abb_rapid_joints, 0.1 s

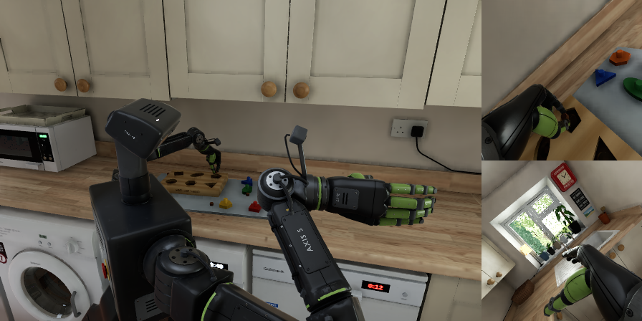R joints 82 70 -31 141 28 -115 135, 403 -375 420, 99 1 -14, 3 -99 14, 96, tips 15 -12 123, 21 106 124, 4 106 125, -13 107 122, -28 104 102. L joints 76 77 -67 72 73 -62 27, 521 602 83, 5 -8 -100, -87 -50 0, 4, tips 15 -33 124, 16 -58 125, 7 -45 63, -10 -42 56, -22 -42 51. Torso joints 405. Base. Camera -110 -678 665, 48 80 -35, 86 -52 0
T_ROB_R: MoveAbsJ [81.7,70.4,-30.8,141.5,28.5,-114.9,134.6], vmax, fine, tool0;
T_ROB_R: g_MoveTo 96.0;
T_ROB_R: Set_thumb [14.9,-12.0,123.1];
T_ROB_R: Set_index [21.1,105.6,124.2];
T_ROB_R: Set_middle [3.9,106.2,125.3];
T_ROB_R: Set_ring [-12.6,106.7,121.6];
T_ROB_R: Set_little [-28.1,104.4,102.2];
T_ROB_L: MoveAbsJ [75.9,77.4,-67.1,72.0,72.9,-62.0,27.5], vmax, fine, tool0;
T_ROB_L: g_MoveTo 4.0;
T_ROB_L: Set_thumb [15.1,-32.7,124.1];
T_ROB_L: Set_index [16.0,-58.3,125.3];
T_ROB_L: Set_middle [6.5,-45.1,63.2];
T_ROB_L: Set_ring [-10.0,-41.7,56.3];
T_ROB_L: Set_little [-21.8,-42.0,51.0];
Set_torso [405.1];
Set_base [0.0,0.0,0.0];

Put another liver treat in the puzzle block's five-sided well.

T_ROB_L: MoveAbsJ [75.0,77.3,-67.4,71.6,73.0,-60.8,27.5], vmax, fine, tool0;
T_ROB_L: g_MoveTo 0.0;
T_ROB_L: Set_thumb [15.9,-43.6,120.6];
T_ROB_L: Set_index [17.2,-48.6,121.9];
T_ROB_L: Set_middle [6.5,-45.2,63.1];
T_ROB_L: Set_ring [-10.0,-43.7,55.3];
T_ROB_L: Set_little [-21.5,-42.2,51.1];
Set_base [-0.1,0.1,0.0];
